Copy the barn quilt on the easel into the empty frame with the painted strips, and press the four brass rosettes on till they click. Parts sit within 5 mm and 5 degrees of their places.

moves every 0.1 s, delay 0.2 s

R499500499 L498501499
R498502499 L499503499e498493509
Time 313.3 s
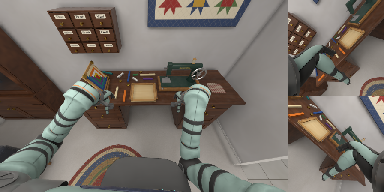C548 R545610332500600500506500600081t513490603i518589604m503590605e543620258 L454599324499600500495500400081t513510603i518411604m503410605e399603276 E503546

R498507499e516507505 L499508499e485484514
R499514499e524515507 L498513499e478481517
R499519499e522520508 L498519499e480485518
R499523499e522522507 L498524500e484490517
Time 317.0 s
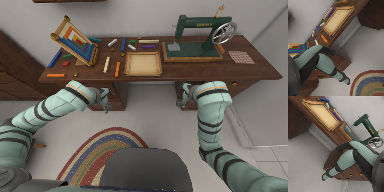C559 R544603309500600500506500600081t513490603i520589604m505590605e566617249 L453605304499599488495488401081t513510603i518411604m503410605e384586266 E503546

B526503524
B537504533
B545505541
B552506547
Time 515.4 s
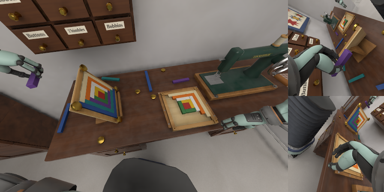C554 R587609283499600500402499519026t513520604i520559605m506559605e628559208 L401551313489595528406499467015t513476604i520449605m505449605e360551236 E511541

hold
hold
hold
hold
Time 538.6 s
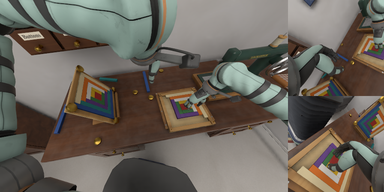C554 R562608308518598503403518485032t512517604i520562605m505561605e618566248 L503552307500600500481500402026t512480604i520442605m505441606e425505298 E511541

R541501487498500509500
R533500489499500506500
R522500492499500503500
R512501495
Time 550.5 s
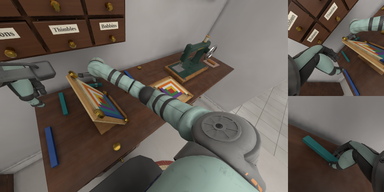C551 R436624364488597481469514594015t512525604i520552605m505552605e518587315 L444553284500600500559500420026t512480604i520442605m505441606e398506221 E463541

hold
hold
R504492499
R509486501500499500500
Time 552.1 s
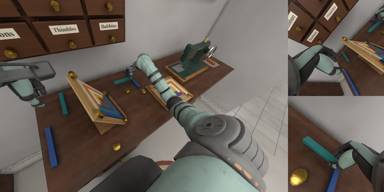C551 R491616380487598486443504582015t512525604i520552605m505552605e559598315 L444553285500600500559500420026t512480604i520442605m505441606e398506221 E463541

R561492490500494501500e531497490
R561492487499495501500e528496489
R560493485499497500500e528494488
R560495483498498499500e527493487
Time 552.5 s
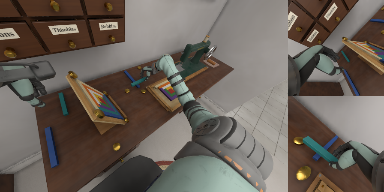C551 R518613378487598487434501575015t512525604i520552605m505552605e580598309 L444553285500600500559500420026t512480604i520442605m505441606e397506221 E463541

R559497481497499498500e526492485
R558498480497501498500e524492484
R559501479497502497500e521493482
R558504477496503497500e519494481
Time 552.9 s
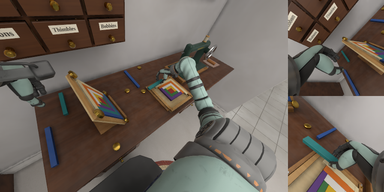C551 R545610371489598485431503572015t512525604i520552605m505552605e597595298 L444553285500600500559499420026t512480604i520442605m505441606e397506221 E463541

R556506476496504497500e516495481
R553509477496504497500e513497483
R545511480496504497500e508498487
R535513484497504497500e503500492
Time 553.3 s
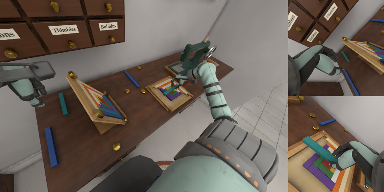C551 R570611362492598482434508575015t512525604i520552605m505552605e608592285 L443553285500600500559499420026t512480604i520442605m505441606e397507221 E463541

R523513489e499502498
R512511493498501499500e496504504
R504506496
hold
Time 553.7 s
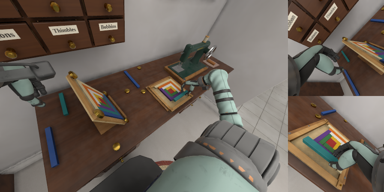C551 R586615356494598479437513577015t512525604i520552605m505552605e612592277 L443553285500600500560500420026t512480604i520442605m505441606e397507222 E463541

R500500498
hold
R500501498
R501505497498500502500t500514496
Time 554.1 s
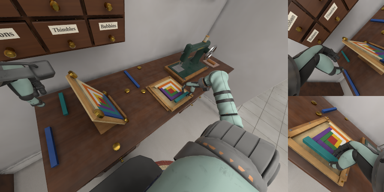C551 R587616355495597478438514577015t512525604i520552605m505552605e612592276 L443553285500600500560500420026t512480604i520442605m505441606e397507221 E463541

R502509496497500504500
R502510497498500503500
R501509498
R501507499
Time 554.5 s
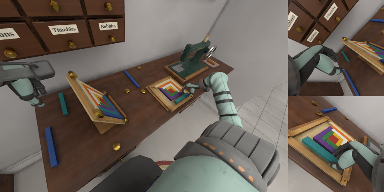C551 R588619354491596475437514577015t512525604i520552605m505552605e612593276 L443553285500600500559500420026t512480604i520442605m505441606e397507221 E463541

R502505500t501511497i499494498m500494498
R502504499t500504499i500498499m500498499
Rt500499500i500501500m500501500
Rt500499500i500502500m500502500
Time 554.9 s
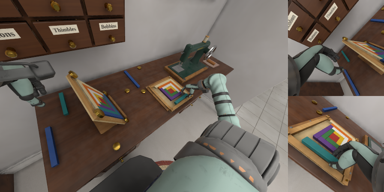C551 R588621355491596475437514577015t512524604i520552605m505552605e611594277 L443553285500600500560500420026t512480604i520442605m505441606e397507222 E463541

Rt500499500i500503500m499503500
Rt500499499i500503500m499504500
Rt500498500i500503500m499505501
Rm499506501
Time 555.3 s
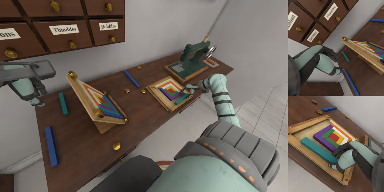C551 R588621355491596475437514577019t512521605i520554605m505552604e611594277 L443553285500600500560500420026t512480604i520442605m505441606e397507222 E463541

R500503498501501501500t500499500m499507502
R497502495508501505500t500501500
R495500492516502509500m499508502
R493498489519503511500m500507502e474532480
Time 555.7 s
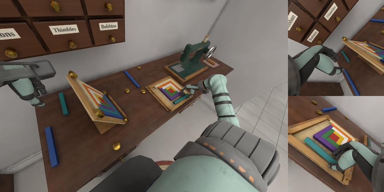C551 R588621354489597478438510577022t512520604i520556605m505553604e611595276 L443553285500600500560500420026t512480604i520442605m505441606e397507222 E463541

R493496488519503511500m500503501e470532481
R490498486516502509500i500501500m501499500
R487499486512501508500m501497499
R489499494508500506500t501500500
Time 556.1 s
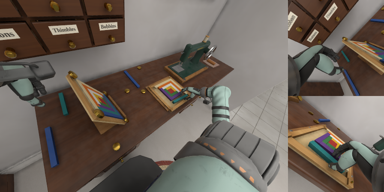C551 R585620351473596506442479578025t512521604i520556605m504561606e602607264 L443553285500600500560500420026t512480604i520442605m505441606e397507221 E463541

R493500502505500504500
R495502505504500503500
R496503506503500503500
R497502505502499502500
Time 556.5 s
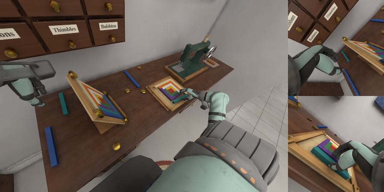C551 R580620350466592517444466575024t512521604i520557605m505558605e595613259 L443553285500600500560500420026t512480604i520442605m505441606e397507222 E463541

R498501502
R498501501
Rt499504500
R500500499
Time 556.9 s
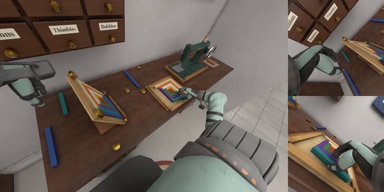C551 R579620352464591519444462574027t513518605i520557605m505558605e593614261 L443553285500600500560500420026t512480604i520442605m505441606e397507222 E463541

R501499497t499506499
Rt499507499
R501500498
hold
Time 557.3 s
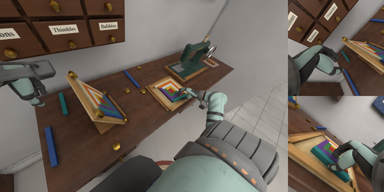C551 R579620352464591519444463574027t513518605i520557605m505558605e593614260 L443553285500600500559500420026t512480604i520442605m505441606e397507222 E463541

Rt500499500
hold
R500499498
R500494499
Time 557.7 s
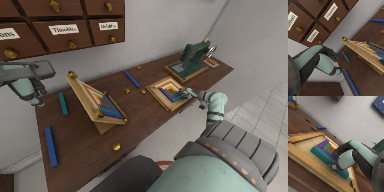C551 R579620352464591519444462574022t512523604i520557605m505558605e593614260 L443553285500600500560500420026t512480604i520442605m505441606e397507222 E463541

R501489499501501500500
R506484501502502497500e501498512
R511483503504503495500
R513492505506504493500
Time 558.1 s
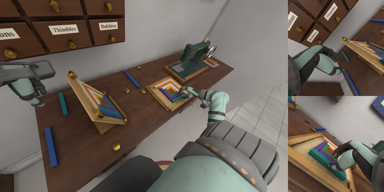C551 R580617352465591520445462574024t512521604i520557605m505558605e595613260 L443553285500600500560500420026t512480604i520442605m505441606e397507221 E463541

R514501505507504492500
R510504503505502495500
R505505501502501498500
hold
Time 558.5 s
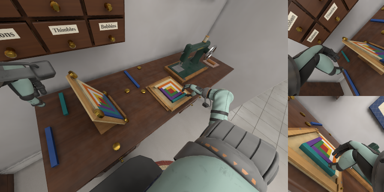C551 R586614355476592530445461574024t512521604i520557605m505558605e594613261 L443553285500600500560500420026t512480604i520442605m505441606e397507222 E463541

R501501499
hold
hold
R500506498
R500512498
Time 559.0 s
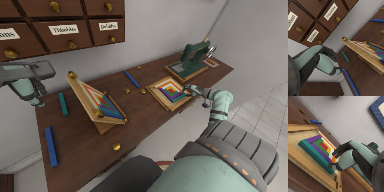C551 R587615355477592530445462574024t512521604i520557605m505558605e594613261 L443553285500600500560500420026t512480604i520442605m505441606e397507222 E463541

R500514499
R499513499e487507508
R496508498
R494502498500500499500
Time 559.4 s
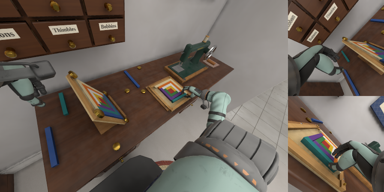C551 R587619355477592530445462574024t512521604i520557605m505558605e592615261 L443553285500600500560500420026t512480604i520442605m505441606e397507222 E463541

R494499497
R493500497
R493500497
R494500497
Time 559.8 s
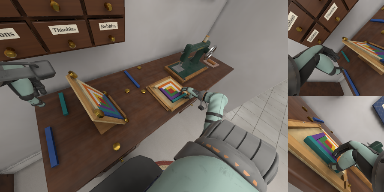C551 R585621355477593530444462574024t512521604i520557605m505558605e589616260 L443553285500600500560500420026t512480604i520442605m505441606e397507221 E463541

R497499496
R501497496
R502498497
hold
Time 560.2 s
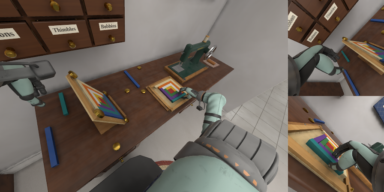C551 R582621354477593530445462574024t512521604i520557605m505558605e588617259 L443553285500600500560500420026t512480604i520442605m505441606e397507222 E463541

hold
R501501499
hold
R500501501
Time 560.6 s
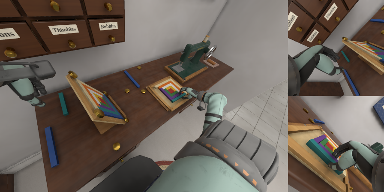C551 R583620354477593530445462574024t512521604i520557605m505558605e589616259 L443553285500600500559500420026t512480604i520442605m505441606e397507222 E463541

R498501502
R498500502
R498500501
hold
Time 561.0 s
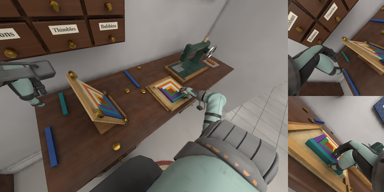C551 R582621355477593530445462574024t512521604i520557605m505558605e589616260 L443553285500600500560500420026t512480604i520442605m505441606e397507222 E463541

hold
R502499496
R503499495
R502499496
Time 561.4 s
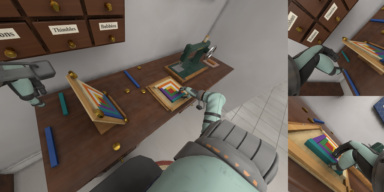C551 R582621355477593530445462574024t512521604i520557605m505558605e589616260 L443553285500600500560500420026t512480604i520442605m505441606e397507222 E463541

hold
hold
hold
R500499497495500496500e503498512
R499497496489500491500
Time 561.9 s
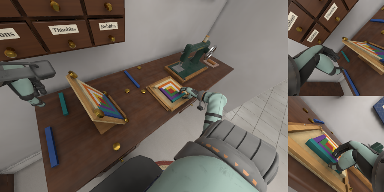C551 R583620354477593530445462574024t512521604i520557605m505558605e589616259 L443553285500600500560500420026t512480604i520442605m505441606e397507222 E463541

R498496495487500490500
R498495495487500490500
R498496495487500490500e517484521
R498496495487500491500
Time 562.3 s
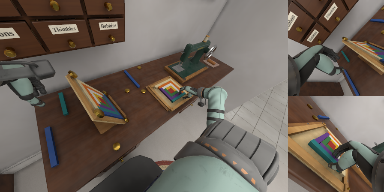C551 R582619353489598515441481579024t512521604i520557605m505558605e595612261 L444553285500600500559500420026t512480604i520442605m505441606e397506221 E463541

R498496495487500491500
R497496495487500491500
R498496496487500491500
R498497496488500491500e512477529
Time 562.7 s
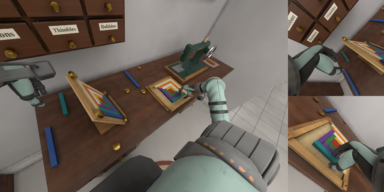C551 R582617351504600495440507580024t512521604i520557605m505558605e605604267 L443553285500600500560500420026t512480604i520442605m505441606e397507222 E463541

R498497495488499491500e509476530
R498497495488499491500e508475530
R499501496493500494500
R500506498
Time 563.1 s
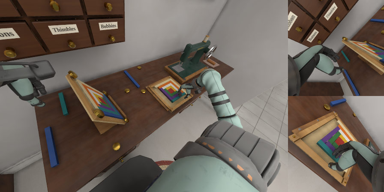C551 R581616348520594474443533575024t512521604i520557605m505558605e614590277 L443553285500600500560500420026t512480604i520442605m505441606e397506221 E463541

R500506498
R500504498500500501500
R501502497
R502501495
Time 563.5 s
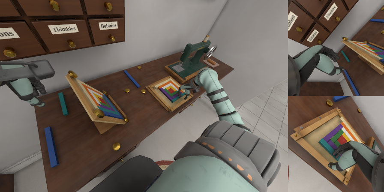C551 R581617348522593472444536575024t512521604i520557605m505558605e614590277 L444553285500600500559500420026t512480604i520442605m505441606e397506221 E463541

R503501494i500501500
R503501494
R503501494m500501500
R504502494
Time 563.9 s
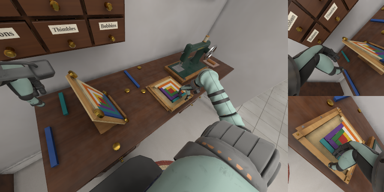C551 R582618347522594472444535575024t512521604i520558605m505557605e614590276 L443553285500600500559500420026t512480604i520442605m505441606e397506221 E463541

R504503494m501501501
R503504494m501502501
R503502494m501503502
R504500494m500505502
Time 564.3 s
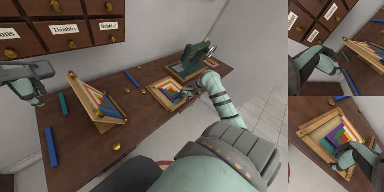C551 R584618345522594473444535575023t512521604i520558605m505555604e615590274 L444553285500600500560500420026t512480604i520442605m505441606e397506222 E463541

R503497494
R502494495
R501491496m500500499e499495513
R501490497m500499499e499495514
